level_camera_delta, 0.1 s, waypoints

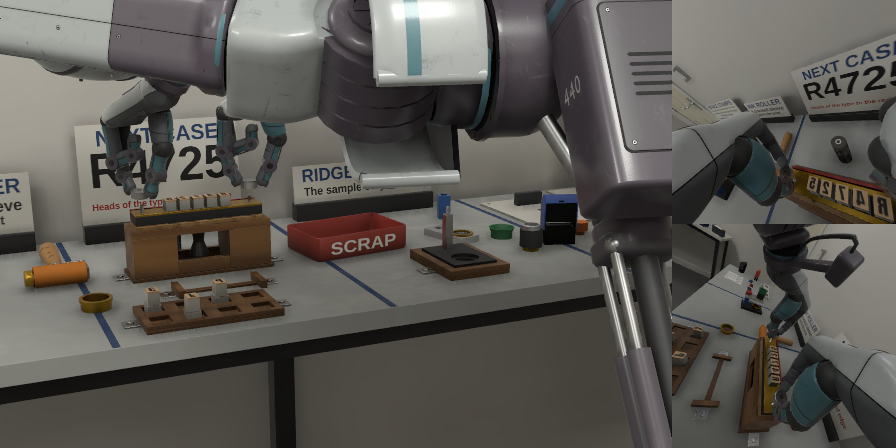R -139 298 1526, -4 100 -1, -100 -4 3, 9, tips 21 37 153, 24 76 155, 9 55 79. L -294 297 1459, -2 100 2, 90 3 -44, 8, tips 21 -39 153, 24 -78 154, 9 -56 78. Base. Camera 1240, 0 24 97, 100 1 0

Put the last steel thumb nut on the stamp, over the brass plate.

R500507500500500500491t501513497i502489497m500500500 L502507501500500501492t502490497i501509498m500500500 B500500500
